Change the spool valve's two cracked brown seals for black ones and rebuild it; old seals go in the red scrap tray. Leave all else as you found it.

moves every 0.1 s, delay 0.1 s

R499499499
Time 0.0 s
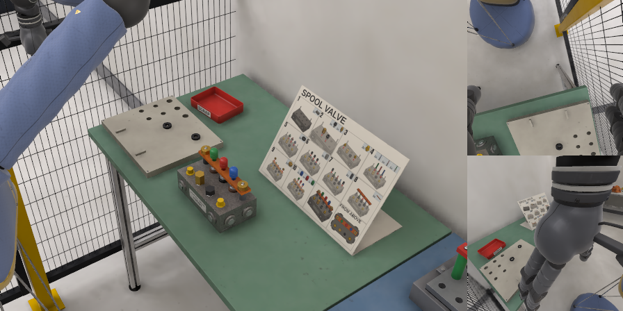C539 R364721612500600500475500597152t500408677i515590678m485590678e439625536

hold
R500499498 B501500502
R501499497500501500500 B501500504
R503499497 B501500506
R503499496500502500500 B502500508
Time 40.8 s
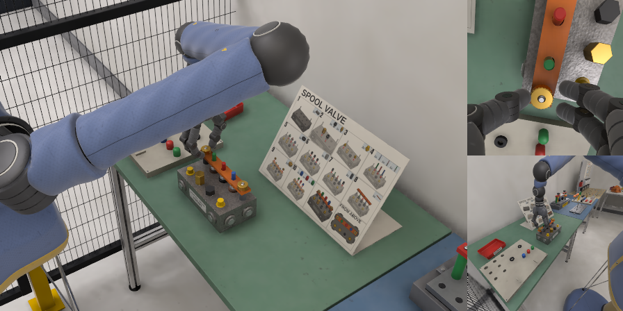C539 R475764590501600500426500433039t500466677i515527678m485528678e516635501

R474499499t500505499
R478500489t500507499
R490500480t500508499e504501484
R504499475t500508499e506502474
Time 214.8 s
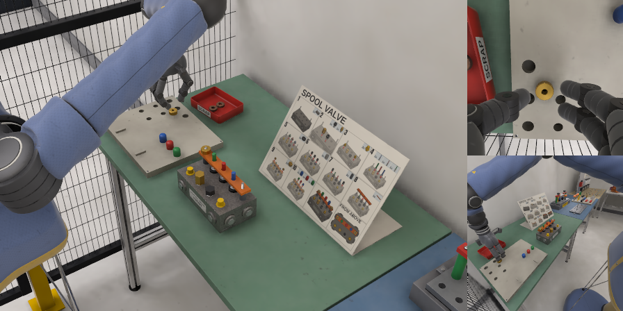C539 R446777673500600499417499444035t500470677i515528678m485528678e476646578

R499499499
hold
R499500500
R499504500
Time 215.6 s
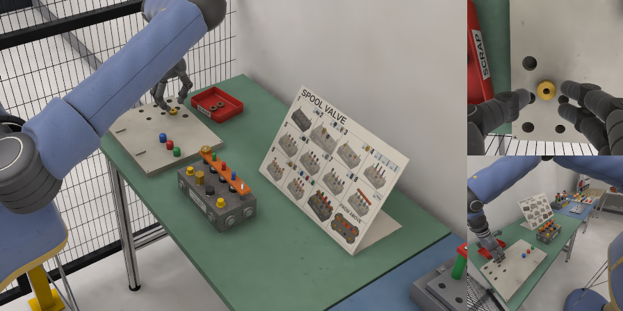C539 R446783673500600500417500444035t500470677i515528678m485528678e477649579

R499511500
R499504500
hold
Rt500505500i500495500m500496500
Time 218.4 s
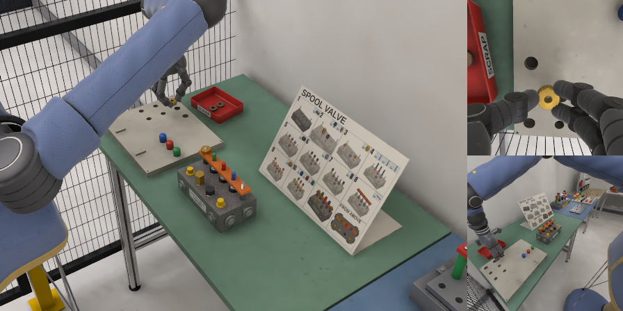C539 R447776671500600500418500443015t500482676i515519678m485519678e479644574

R517489462500496500500
R520486455500495500500
R523485451500494500500
R523485450499494500500
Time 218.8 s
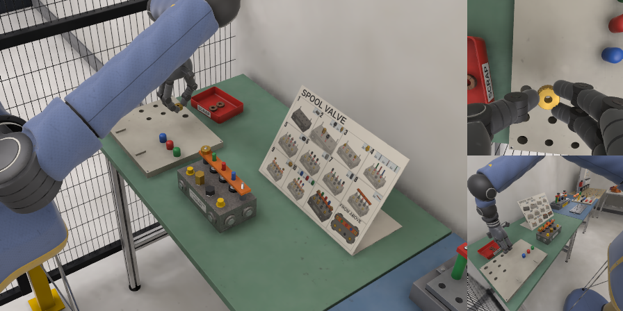C539 R455771655500600501422501438015t500482676i515519678m485519678e490636558

R523485451499494500500e522483457
R522485451499494500500e520483456
R522484451499494500500e519485455
R523485451499494500500e518487454
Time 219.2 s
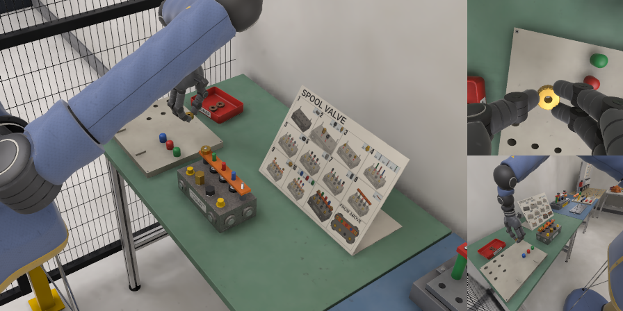C539 R465765633500600501428501431015t500482676i515519678m485519678e500628538

R523486451499495500500e516489453
R523485452499495500500e514489452
R523485452499494500500e513490451
R523485451499494500500e512492449
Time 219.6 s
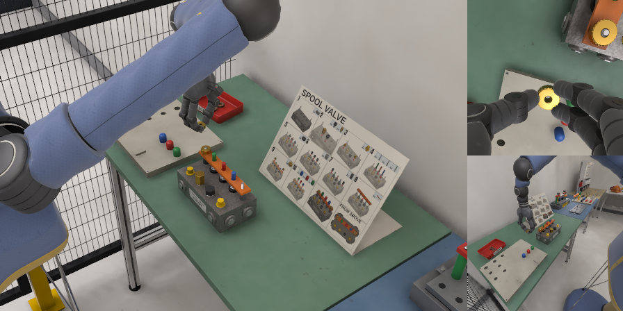C539 R476760612500600501434501425015t500482676i515519678m485519678e506623515

R522487451499494500500e510494449
R523490451499494500500e509497448
R523493451499494500500e508500448
R523497449499495500500e507503448
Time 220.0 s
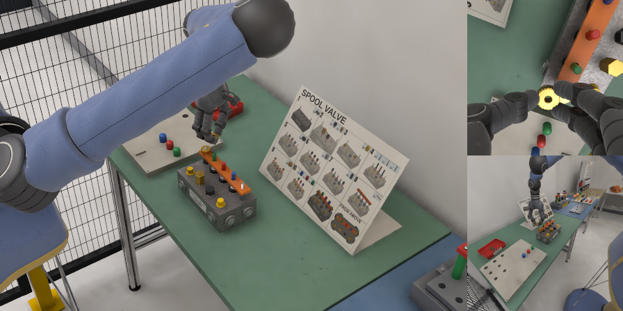C539 R486755590500600501441501419015t500482676i515519678m485519678e510620491

R523498450499495499500e506504448
R524499450499494499500e504506448
R522499451499494500500e504512447
R521499454499495500500e510528444
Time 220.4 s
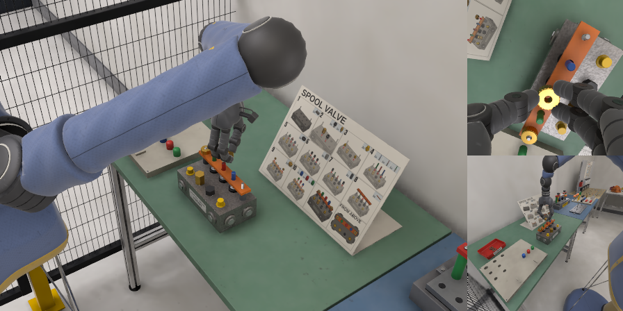C539 R497755568500600501448501414015t500482676i515519678m485519678e512623467

R519501459499496500500e514542447
R513507472499497499500e511535467
R506510486
R500506497
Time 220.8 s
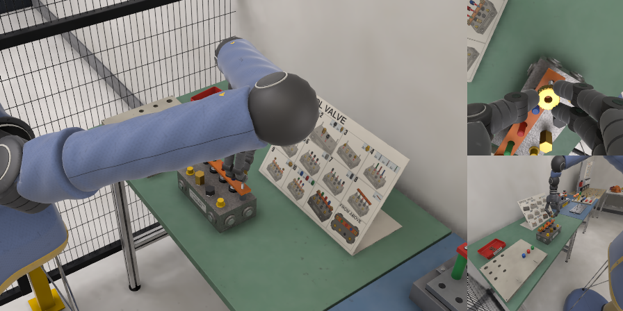C539 R505758553500600501453501412015t500482676i515519678m485519678e517636451

R498501501
hold
hold
R498502500
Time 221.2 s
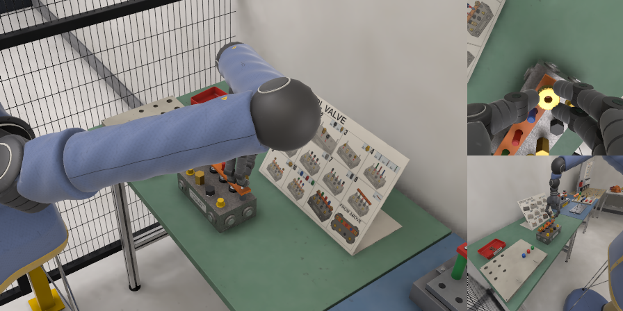C539 R505759553500600500453500412015t500482676i515519678m485519678e517636451

R497505501
R497507501
R498507501
R499506500
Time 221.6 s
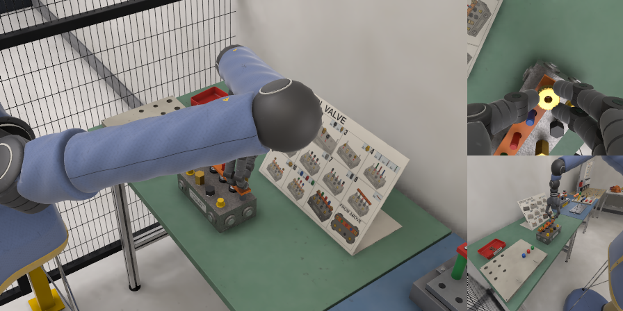C539 R504762553500600500453500412015t500482676i515519678m485519678e518638453

R499505500500503500500
R499502500500518500500
R499500499500534500500e502506497
R499500499500542500500
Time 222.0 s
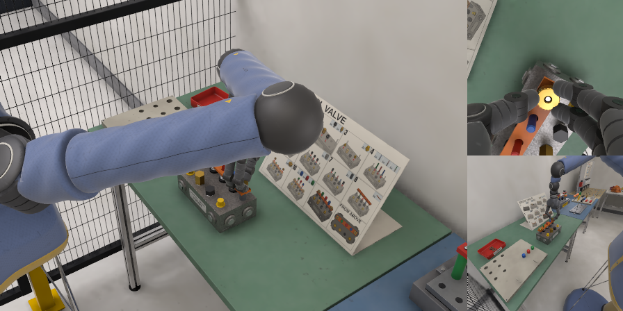C539 R504764553500600500438500422015t500481676i515518677m485519677e518640453

R499499499500541500500e502507496
R499499499500526500500
hold
hold
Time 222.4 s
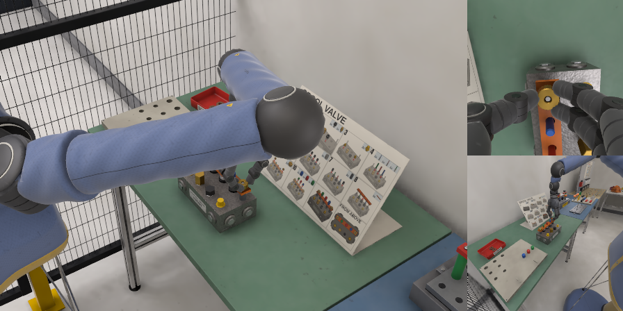C539 R505764552500600500409500459015t500481676i515518677m485518677e519641452

R499499500500500500500
Rt500513495i500489496m500489497
Rt500504499i500496499m500496499
Rt500499500i500501500m500501500
Rt500498500i500502500m500502500
R499500500t500497500i500503500m500503500
Ri500503500m500503500
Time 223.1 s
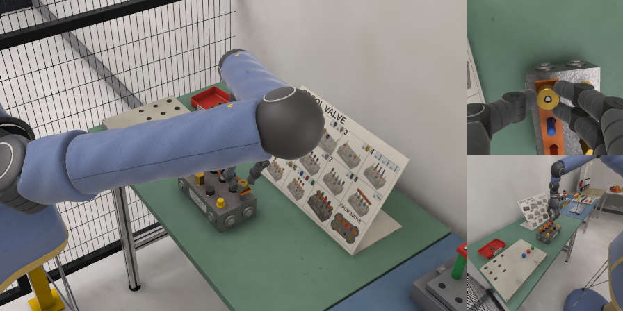C539 R505764552500600500409500459020t500479676i515521678m485521678e519641452

hold
Ri500501500
R497498500t500496500i500503500m500504500
R491497497t500494500i500505500m500506500
R487496492t500494500i500505500m500504500
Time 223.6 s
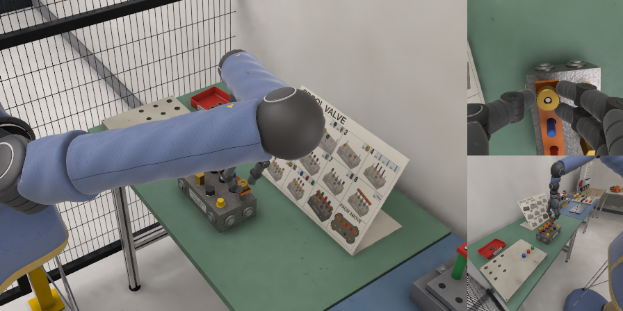C539 R504764552500600500409500459026t500475677i515524678m485525678e519641452

R489497484t500496500m500503500e497502482
R492498477e496504475
R487499478i500501500e497506478
R480499486t500507498e499504488
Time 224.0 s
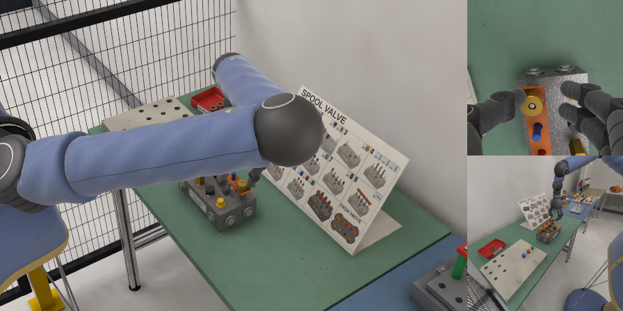C539 R501763545500600500409500459041t500465678i515528678m485528678e517642444

R477499501t500507498e501499506
R479499516t500506498e503494521
R488500525
R498499527t500499501
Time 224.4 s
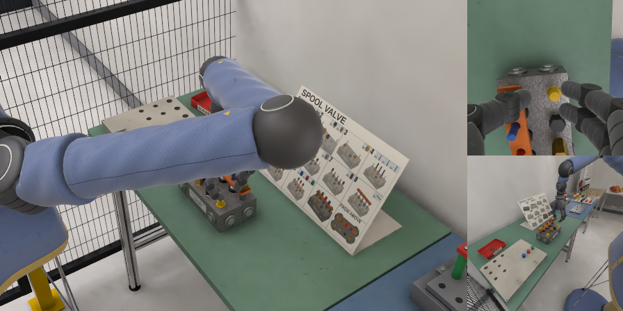C539 R492763547500600500409500459031t500474675i515528678m485529678e518639452

R509500522t500496502
R517500513t500494502
R521499498t500492502
R520499484t500490503e498506477
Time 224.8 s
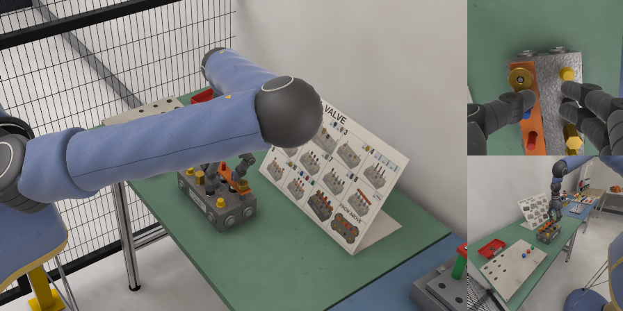C539 R497763555500600500409500459029t500477675i515528678m485529678e519640455

R512501473t500491503
R500503470
R488501476t500502500
R480499486t500505499
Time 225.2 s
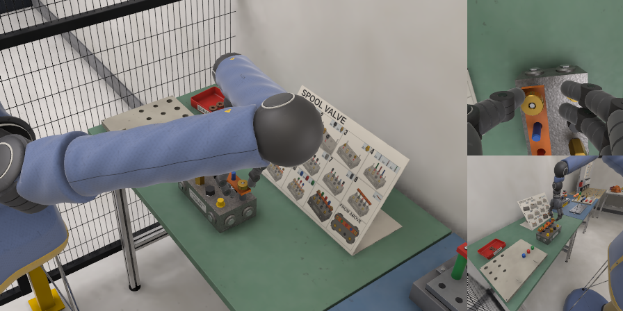C539 R501764545500600500409500459042t500463678i515528678m485529678e517642444

R477499503t500505499
R480499516t500505499e503494521
R488499526t500502500e503492527
R498499528
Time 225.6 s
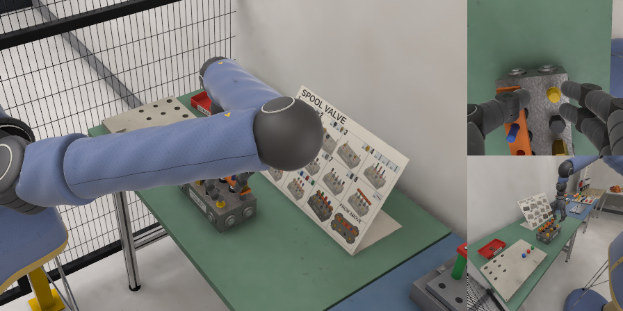C539 R492764546501600500409500459032t500474676i515528678m485529678e518639451

R509500523t500495501
R518500513t500493501
R521499498t500492502
R519499484t500492502e499507475
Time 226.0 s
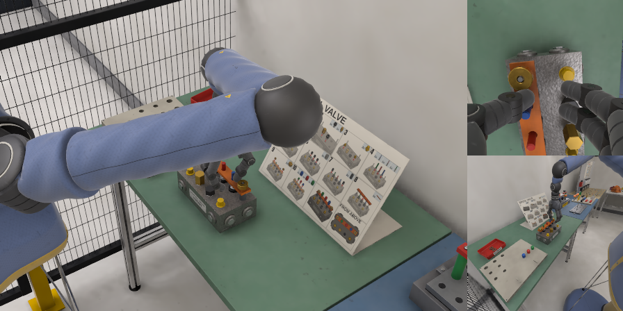C539 R497764555500600500409500459032t500474676i515528678m485529678e519640455

R511500473t500495501e497508469
R500501471e497509469
R489500477t500504499e497506478
R481499487t500506499
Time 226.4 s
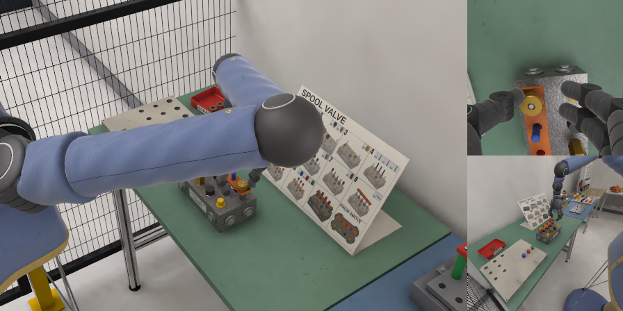C539 R501764545500600500409500459043t500463678i515528678m485529678e517642444

R478499502t500507499
R480499516t500506499
R487499526t500504499
R497499529
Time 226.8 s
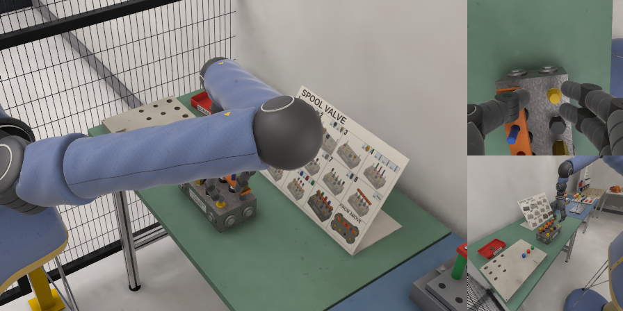C539 R493764546501600500409500460032t500474676i515528678m485529678e518640452

R509500523t500496501e503499515
R518500513t500494502e501501504
R521499497t500492502e500505488
R519499485t500492502e499508477
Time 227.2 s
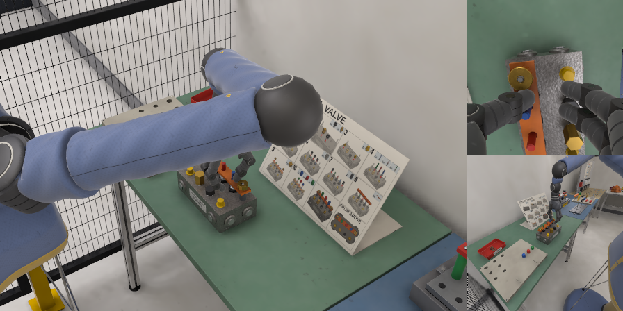C539 R497764555500600500409500459031t500475675i515528678m485529678e519639456

R513500484t500494502
hold
Rt500503500
hold
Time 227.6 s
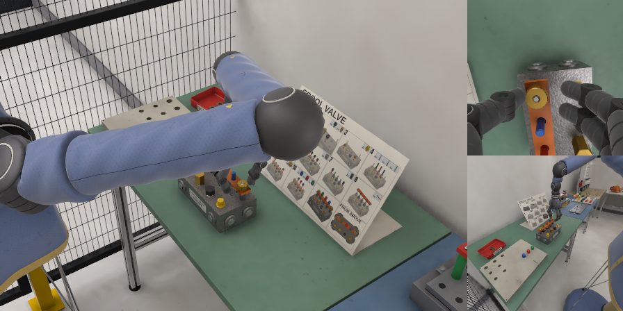C539 R502764550500600500409500459041t500464678i515528678m485529678e518640451

R498499498t500505499
R497500488t500506499
R495500478t500507498
R488500477t500509498
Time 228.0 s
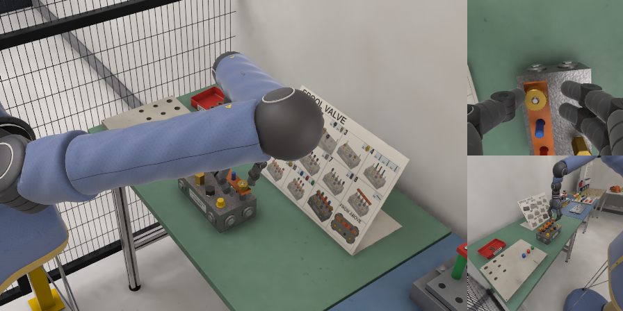C539 R501764548500600500409500459042t500464678i515528678m485529678e518642446

R481499486t500510498
R478499502t500509498e501497506
R480499516t500504499e503493521
R488499524t500498500e504495526
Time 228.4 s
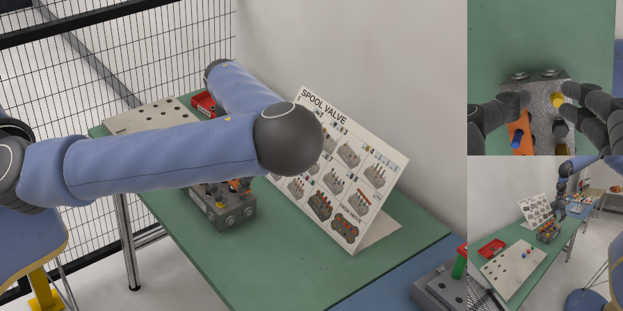C539 R494764544500600500409500459031t500475676i515528678m485529678e518640449

R498499526t500496501e504498522
R509499521t500493502e503501514
R517499512t500492502e502503503
R521499498t500491502e501507488
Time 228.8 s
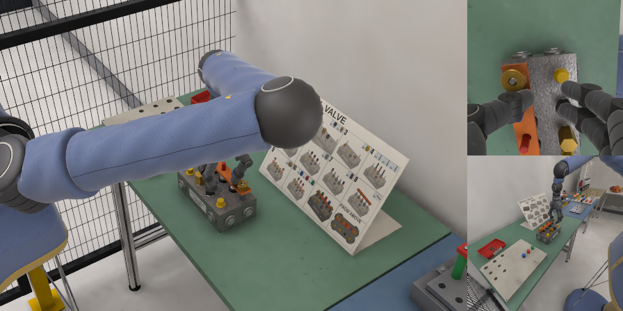C539 R494764554500600500409500459030t500476675i515528678m485529678e519639457

R520499486t500491502e499508477
R512500484e499506480
R503500491
R499499498t500502500
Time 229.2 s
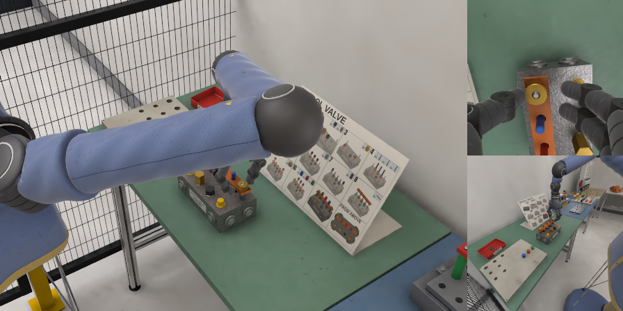C539 R501764551500600500409500459042t500464678i515528678m485529678e518640451

Rt500504499
R499499498t500505499
R498499488t500506499
R496499478t500507499
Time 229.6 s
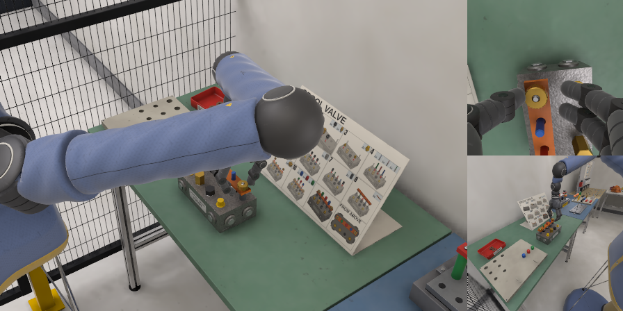C539 R501764550500600500409500459041t500465677i515528678m485529678e518641449

R488499477t500508499
R480499485t500509498
R477498501t500508498e500497505
R479498516e502493520
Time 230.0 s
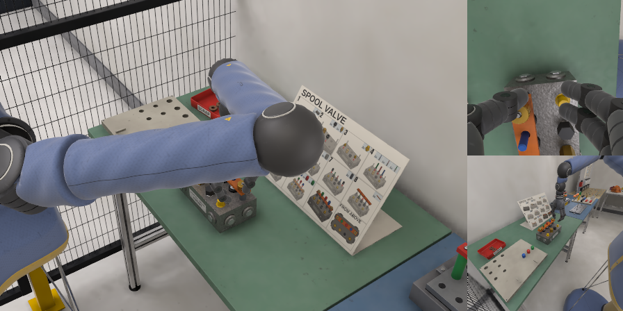C539 R496765543500600500409500459035t500471676i515528678m485529678e517641445

R488499524t500499500e504495526
R498500526t500496501e504497524
R510499520t500494501
R518499512t500493502
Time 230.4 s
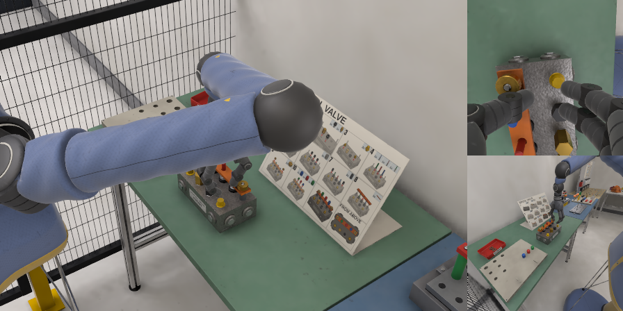C539 R493765553500600499409500459030t500475675i515528678m485529678e519638457

R521498498t500492502
R520499486t500498502i500497500m500497500
R518500487t500500501i500496500m500496500
R515500496500498500500t500501499i500496500e500503493
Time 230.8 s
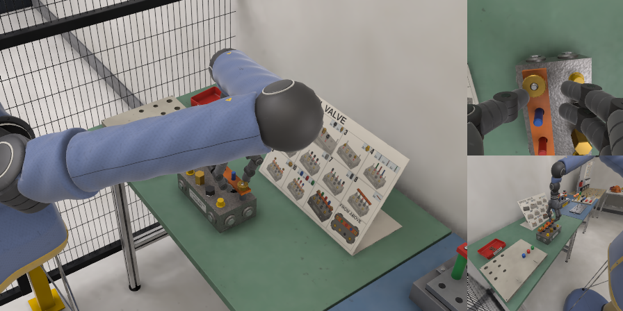C539 R501764552500600500409500458037t500468677i515527678m485528678e519641452

R508499503500481499500t500503499i500499500m500499500e499497502
R501498503500462499500t500510497i500494499m500494499e499497502
R497498501500453499500t500518495i500489497m500489497
R497498500500452500500t500500501i500501500m500501500e499498499
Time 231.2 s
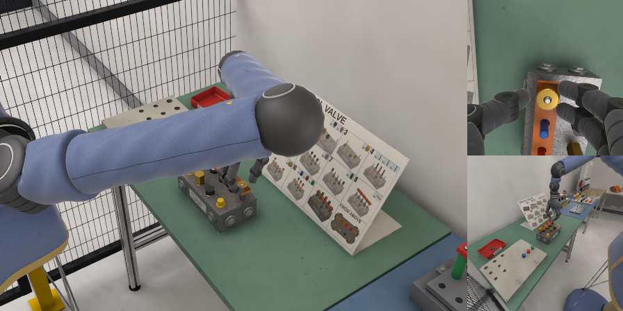C539 R505764552500600500431500428025t500475675i515523677m485523677e518639453

R498499500500453500500t500502500i500497500m500497500
R498499500500456499500t500495503i500505502m500504502e499497500
R498500500500472499500t500497501i500503501
R498500500500490500500t500496502
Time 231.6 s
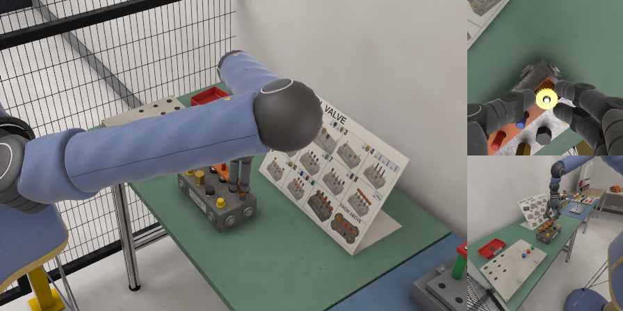C539 R504765552500600500490500400023t500476676i515521678m485522678e518637454

Rt500499500m500501500
hold
Rt500504500i500496500m500495500
Rt500505500i500495500m500494500
